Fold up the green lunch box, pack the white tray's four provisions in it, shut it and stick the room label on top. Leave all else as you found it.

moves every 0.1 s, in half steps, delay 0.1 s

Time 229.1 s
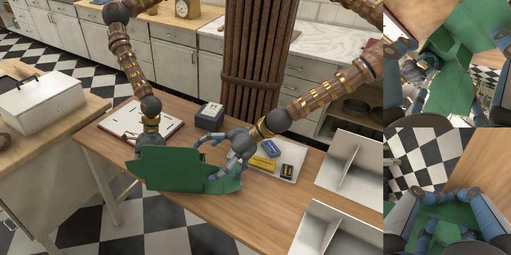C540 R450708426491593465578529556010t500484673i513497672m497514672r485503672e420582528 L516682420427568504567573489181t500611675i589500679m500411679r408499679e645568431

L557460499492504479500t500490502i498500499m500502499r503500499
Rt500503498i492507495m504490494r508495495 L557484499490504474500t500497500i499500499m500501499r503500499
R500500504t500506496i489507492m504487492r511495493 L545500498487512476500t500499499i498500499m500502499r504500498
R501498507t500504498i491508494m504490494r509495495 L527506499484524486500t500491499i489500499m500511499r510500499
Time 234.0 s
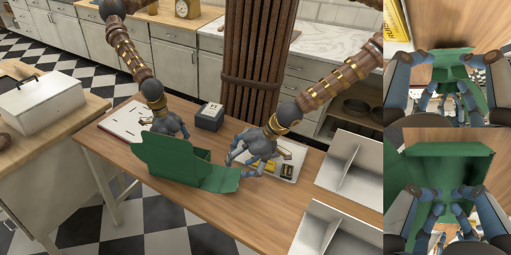C540 R477693438524596486589484542031t500473677i524500676m500524676r476500676e416579533 L539690420453588508534527410080t500550679i550500679m500450679r450500679e646554430

R503568503 L506540492e526582510
R499562502t500499501 L499552493500502500500
R502550501 L484552497500504500500
R501540503 L465544510e472570503
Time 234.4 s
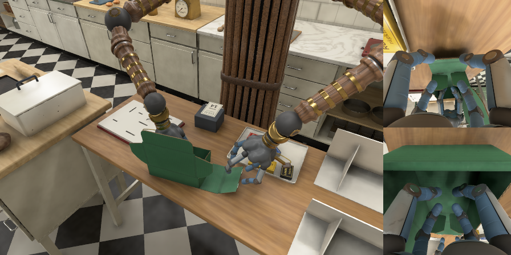C540 R478707438524596486589484542040t500470679i530500678m500529679r471500679e420588531 L539699418453588510532527409080t500550679i550500679m500450679r450500679e649566432

R498530504 L452532520e462554501
R500516504i501500501 L453524523e455538497
L455520522e467536500
R502514505t500497501 L460506517e479534504
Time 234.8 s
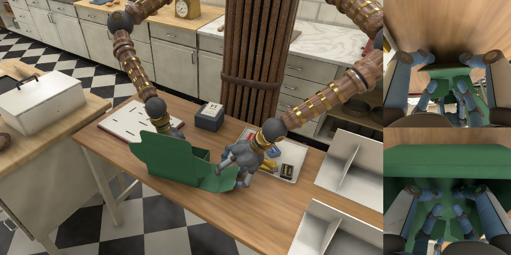C540 R478710438523596485589485542037t500473678i527501677m500529679r471500679e422592531 L530706422454588510531527409080t500550679i550500679m500450679r450500679e643577432

Rt500496502i504498503 L465488515e480514500
L473468512e483488494
Rt500495503i506497504 L476456513
Rt500494503 L477452518
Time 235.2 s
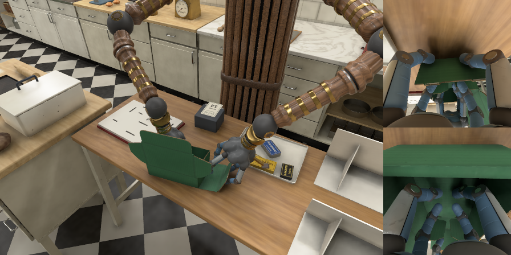C540 R478710437523596485589485542037t500473677i527501677m500529679r471500679e422592531 L523703424454588510532527409081t500551679i550500679m500450679r450500679e639579432

Ri507497504 L478456521
Rt500494503 L474458519t500498500
Ri508497505 L468460516e475478493
Rt500493503i509497505 L466466518t500498499
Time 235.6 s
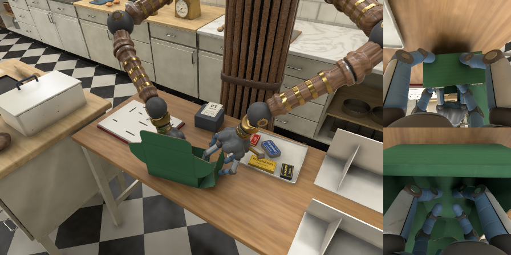C540 R478710438523596485590485542038t500472678i527501677m500529679r471500679e422592531 L518694427454588510532526409081t500551679i551502679m500450679r450500679e636573430

L468476516t500499500i498497499
Rt500493503i510498505 L481488509t500501500i498496499
Ri511498505 L497496503t500501500
Rt500492503i512498505 L518504495i499496500
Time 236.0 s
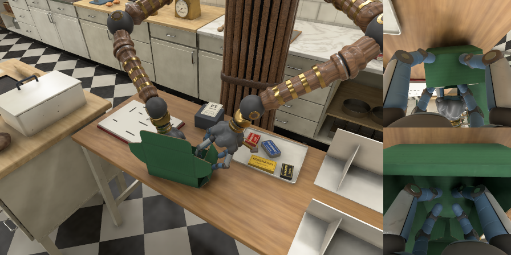C540 R478710438523596485589485542038t500472678i527500678m500529679r471500679e422592530 L512689430454588510531526409079t500549679i550501679m500450679r450500679e632569429

L539510487i499497500
Ri513498505 L555506481499498502500e541500505
Rt500492504i514498506 L565496477497498501500
Rt500492504 L574486472495500502500i499500500
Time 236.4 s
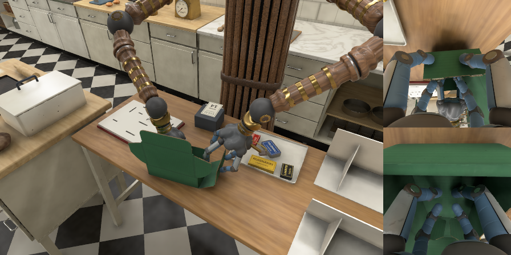C540 R478710438523596485589485542039t500471678i527500678m500529679r471500679e422592530 L522690427453588509532526409080t500550679i550498679m500450679r450500679e638569430

Rt500491504i515498506 L576480473492498503500i500502500e570482514
L565484477496490505500e560480514
Ri516498506 L548494482499480506500e553494515
Ri517498506 L537502486501472507500
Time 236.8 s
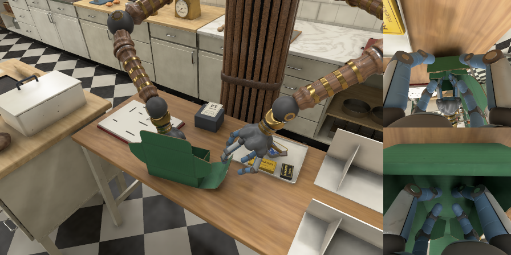C540 R478710438523596485590485542039t500471679i527500678m500529679r471500679e422592531 L537687420450587503536524410080t500550679i549499679m500450679r450500679e653564433

L530502487500468509500
Rt500490504i518498506 L529502489500466509500
Ri519498506 L529504489502466510500
L530504487501466512500
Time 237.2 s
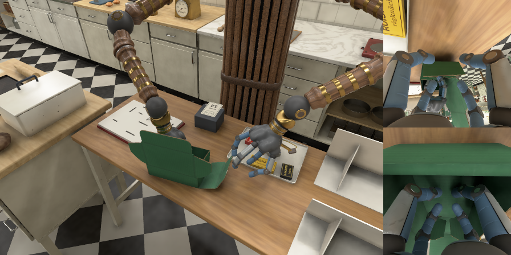C540 R478710438523596485590485542039t500471679i527500678m500529679r471500679e422592530 L544687417446583491555527421080t500550679i549500679m500450679r450500679e667571439

Ri520499507 L530504487500466511500
Rt500490504 L525506489500466509500
Rt500490504i520499507 L519512491500468509500
Ri521499507 L511532494499480506500
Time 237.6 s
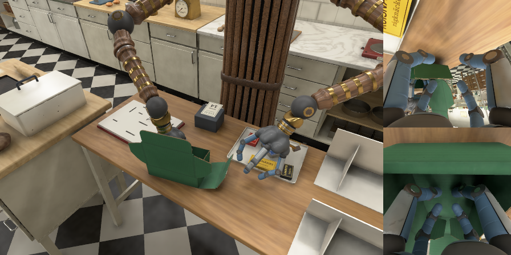C540 R478710437523596485590485542039t500471679i528499678m500529679r471500679e422592530 L550688413443579478571533438080t500550679i549500679m500450679r450500679e682590452

L503552497
L497554501
Ri522500507 L497542503
L498522504
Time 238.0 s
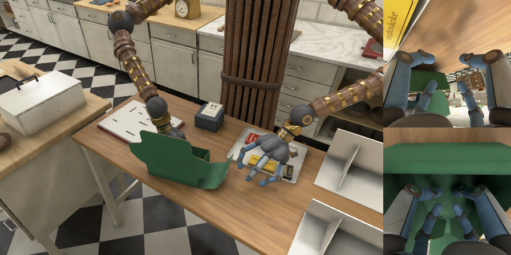C540 R478710437523596485590485542039t500471679i528499678m500529679r471500679e422592530 L551699413443578474574535442080t500550679i549500679m500450679r450500679e683602458

Ri523500507 L498506504
Rt500490503
Ri523500507
Ri524500507
hold
Rt500492503i524501507 L497498501
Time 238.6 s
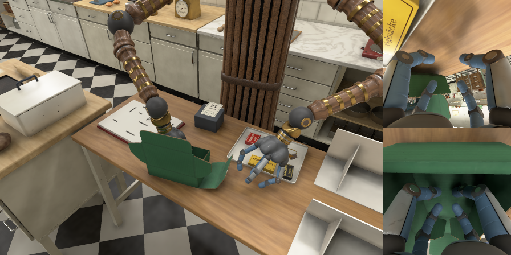C540 R478710437523596485590485542041t500469679i528499678m500529679r471500679e422592530 L551701413443578474574534442080t500550679i549500679m500450679r450500679e682604459

L496498500
Rt500493503
hold
Ri525501508
Rt500493503
Rt500494503 L489500506500498500500
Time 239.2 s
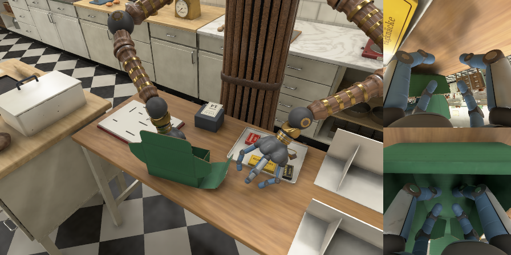C540 R478710437523596485590485542040t500469679i529500678m500529679r471500679e422592530 L550700413443578474574534442080t500550679i549500679m500450679r450500679e682604459

Ri526501508 L472500514501496503500
L458502521500496504500
Rt500494503 L452502520501498507500
L452500520505500509500
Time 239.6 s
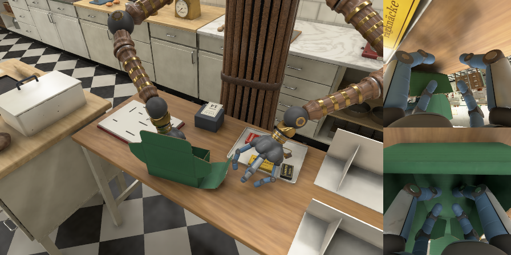C540 R478710437523596485590485542040t500470679i529500678m500529679r471500679e422592530 L547701414443578473574536444080t500550679i549500679m500450679r450500679e679609461

Rt500495502 L452496518506500511500
Ri527500508 L452488518507500514500
L454482519510500516500
L454484519512500517500
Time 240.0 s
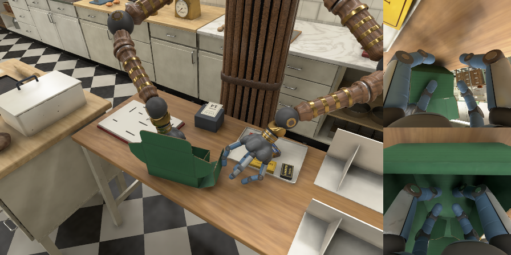C540 R478710437523596485590485542040t500470679i529500678m500529679r471500679e422592530 L535700419436573477571545446080t500550679i549500679m500451679r450500679e675614461

L451494517513500515500
Ri528500508 L446496517508500510500
L446492517499500502500m500498501
L446488522493500492500
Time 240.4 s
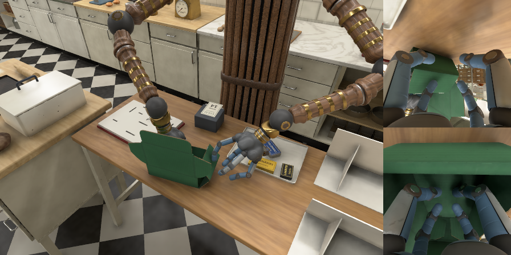C540 R478710437523596485590485542040t500470679i529500678m500529679r471500679e422592530 L524698422428568483566557450078t500550679i549500679m500452678r450500679e669616459

L447490525486500483500m500497501
Ri529500509 L451492522482498477500
Rt500496502 L460494517484492473500
L473494512485486471500
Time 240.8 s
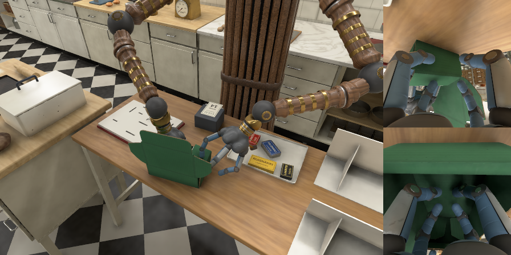C540 R478710437523596485590485542040t500470679i529500678m500529679r471500679e422592530 L513696426436573477571545446080t500550679i549500679m499450679r450500679e659623458

L485496504487478470500m502498501
L491502500492476474500
R500518509i530499508 L490510502494478480500
Rt500496501 L493512501495484487500
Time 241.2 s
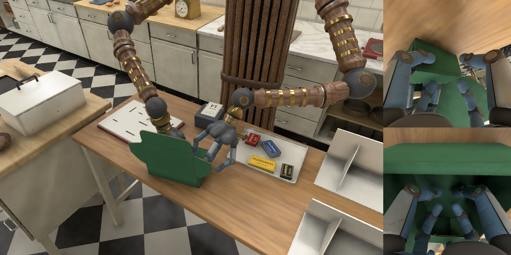C540 R478710437523596485589485542039t500470679i529501678m501529679r471500679e422592530 L509695427453581465583527452081t500550679i549501679m500449679r450500679e644627456

Li501498501m501501500
Li502496501
Ri531499508 L500502500
Ri531499509 Li502495501m500502500
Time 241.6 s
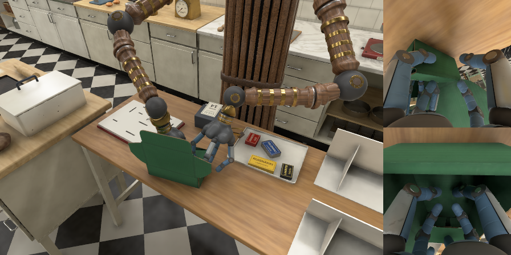C540 R478710437523596485589485542040t500470679i529500678m500529679r471500679e422592530 L509696427463584460589520458082t500550679i549503678m501448680r450500679e639629456

Rt500497501 L497506503499498497500
Rt500498501i532499509 L494516508498498495500i502495501m500503499
L493520510494502493500i503494501m500503499
L497516507493508492500i504493501
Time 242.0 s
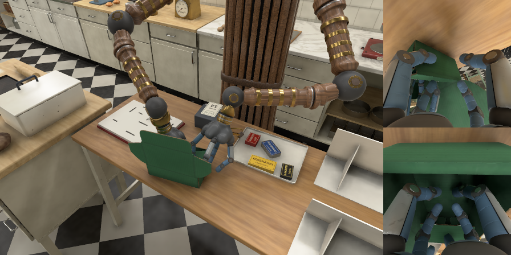C540 R478710437523596485589485542041t500469679i529500678m500529679r471500679e422592530 L509698427464584459589518459081t500550679i548503678m500450679r450500679e637629456

L504512502489514491500i505492501
Rt500499501i533499509 L509512495484522486500m502501500
L513512491481526483500i505495501m504502500
L517510488480526480500i501500500r501498500
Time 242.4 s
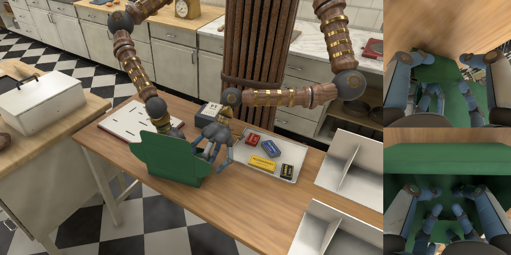C540 R478710437523596485589485542040t500469679i529500678m500529679r471500679e422592530 L509700427466583456585507448081t500550679i551497679m496449679r449502679e636626454

L517510486481526478500i499504500m505503500r502497501e486458467
Ri534498509 L516508485481524478500i498505499
L513506486485522480500m505504499
L514502489490518482500m505506498
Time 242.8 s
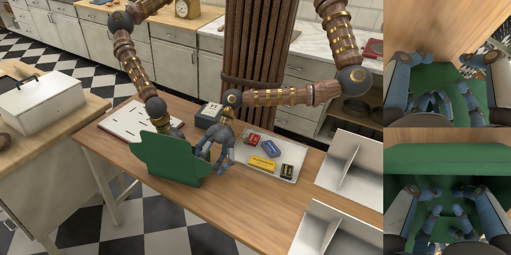C540 R478710437523596485589485542040t500470679i529501678m500529679r471500679e422592530 L512700425467580449573488433083t500550679i551499679m498447680r449500679e635618448

L514500489492516483500i499500500m507508498r502498500
L516498490494516484500m508512497
Ri535497508 L515496491497512488500m510514497
L514498493m510517496
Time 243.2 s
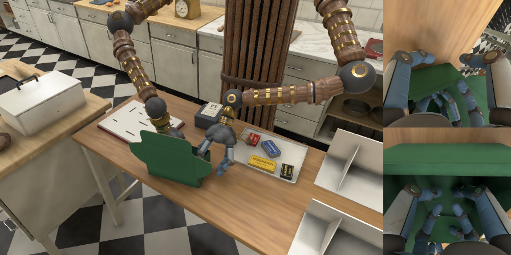C540 R478710437524596485589485542039t500470679i529501678m500529679r471500679e422592530 L513699423468579448562477425090t500550679i550500679m494441680r450500679e634612444

Lm511520496r500501500
Lm512522495
Ri536495509 Lm513523495r499501500
Ri536494509 Lm513525494
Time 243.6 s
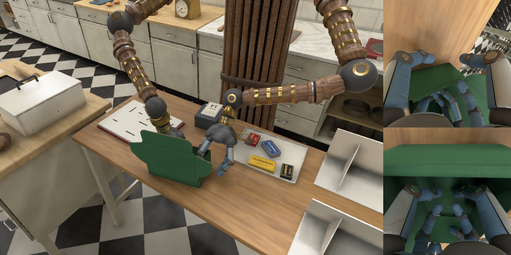C540 R478710437524596485589484542039t500471679i529502678m500529679r471500679e422592530 L513699423468580449560476424090t500550679i550500679m494441680r451499679e634611443

Ri536493509 Lm514526493
L510500493499506493500i499500500m508510497r502500499
Ri536492508 L502498495497512488500t500494499i491500498m506514496r510500497
L499496497493516486500t500488497i483500495m505521494r518500495
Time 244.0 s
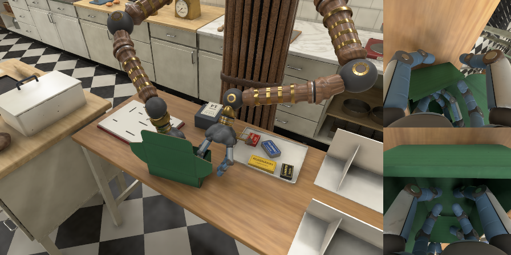C540 R478710437524596485589484542039t500471679i529502678m500529679r471500679e422592530 L513699423468580450559475423088t500550679i550500679m495443680r451500679e633610443

Rt500498500i536491508 L496496500493518486500t500481493i473500490m505533489r527500490
L496500498500514485500t500487495i480500492m506530490r522500492
L499506497508508486500t500490496i484500493m506530489r521500491
Ri536491508 L502512495515504487500t500501501i500500501m507515495r509498497
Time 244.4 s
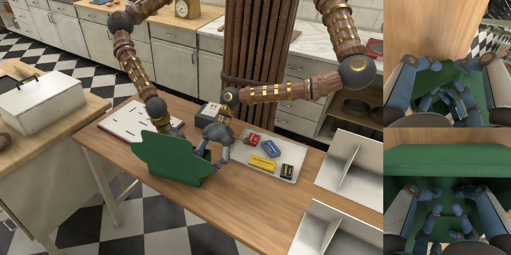C540 R479710437524596485589484542040t500470679i529502678m500529679r471500679e422592530 L510698424469582451548469418056t500533673i526500671m493457676r467502674e628605439

L504516495518502489500t500506503i509500505m507505499r501496500
Rt500499501i536490509 L506520496519502487500t500511504i516500507m506496501r494495503
L506524496520502485500t500512504i518500506m506489503r489494506
L503528497519502487500
